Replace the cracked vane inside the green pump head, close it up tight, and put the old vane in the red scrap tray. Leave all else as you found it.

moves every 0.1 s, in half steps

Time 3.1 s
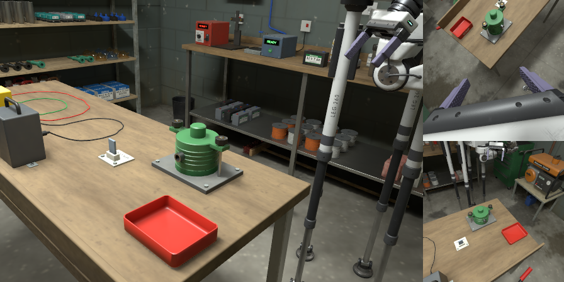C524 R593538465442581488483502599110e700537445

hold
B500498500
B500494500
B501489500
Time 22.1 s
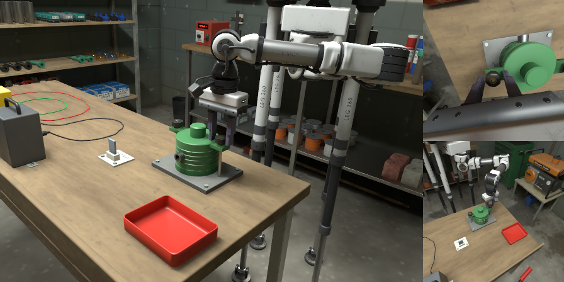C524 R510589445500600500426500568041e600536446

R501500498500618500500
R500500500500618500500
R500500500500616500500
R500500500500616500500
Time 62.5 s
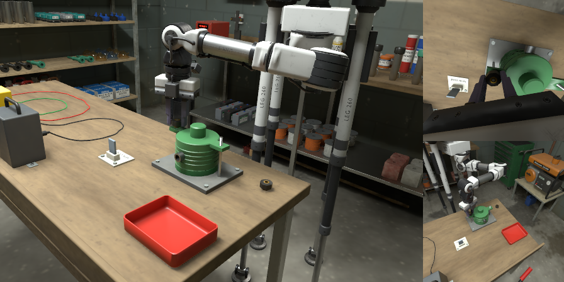C524 R480589472500600499598500479031e566540445

R500500500500384500500
R500500500500384500500
R499500502500382500500
R497500501500382500500
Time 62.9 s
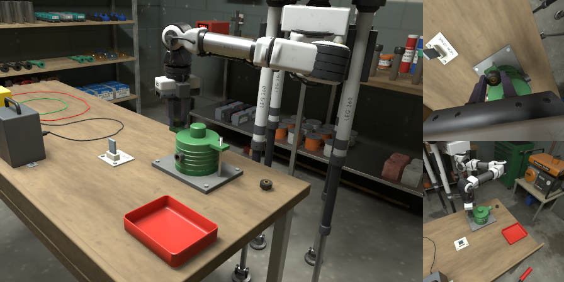C524 R481589472500600500582500558030e566536446

R497500501501382498500
R497500501500382500500
R497500501500382500500
R497500501500384500500
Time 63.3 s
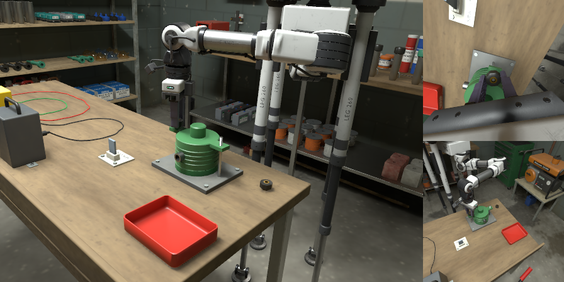C524 R481589472500600499512501599030e567530447

R497500501500384500500
R497500501500382500500
R497500501500382500500e499476508
R497500501500382500500e499496502
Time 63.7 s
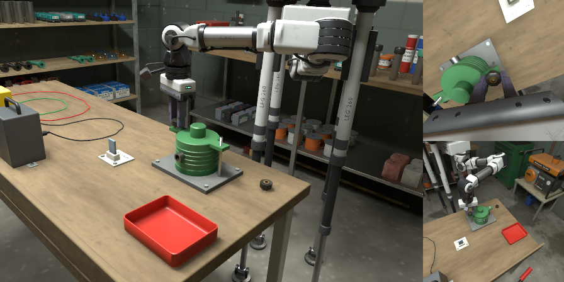C524 R481588471500600499434501576030e567524449

R497500501500382500500e498504499
R497500501500384500500
R497500501500384500500e496506498
R497500501500382500500e499508497
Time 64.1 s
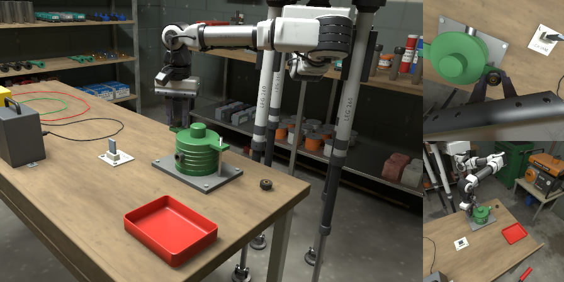C524 R481588472500600499400500503030e567524449

R497500501500382500500
R499500502500390500511
R499500502500428500500
hold
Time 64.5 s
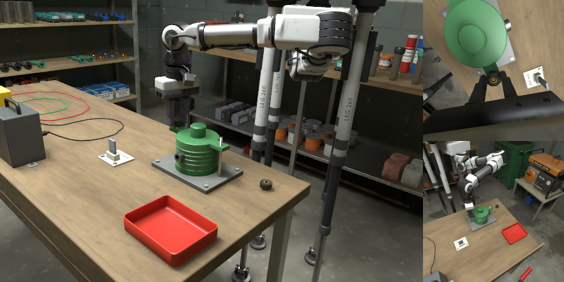C524 R480588471500600499423500436030e567521450

hold
hold
hold
R500502500500508500500
